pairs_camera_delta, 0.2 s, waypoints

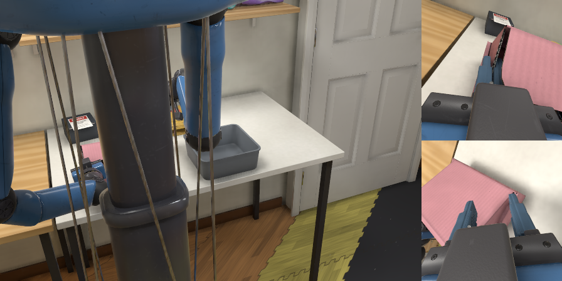R -237 -63 1482, -68 64 36, 45 -3 89, 53. L -410 71 1359, -40 -32 86, 90 -33 30, 6. Base. Camera 1584, -3 -88 -48

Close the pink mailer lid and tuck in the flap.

R: position x=-37 y=+1 z=+7 rotation rx=-6.2 ry=-6.2 rz=-0.2 | L: position x=+0 y=+0 z=+1 rotation rx=-0.1 ry=+0.0 rz=+0.0 grip=-1 | base forward=+0 left=+0 turn_left=+0.0
